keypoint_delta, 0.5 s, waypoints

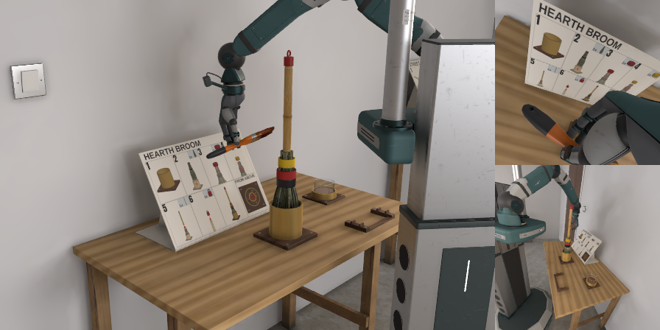R -35 407 1497, 26 78 -57, -27 62 74, 11, tips 16 31 125, 22 58 125, 4 57 124. Base. Camera 719, 0 30 95, 100 0 0

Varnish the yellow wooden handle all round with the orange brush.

R544482607395509500422495484t500517495i499490496m500492496 B500500500
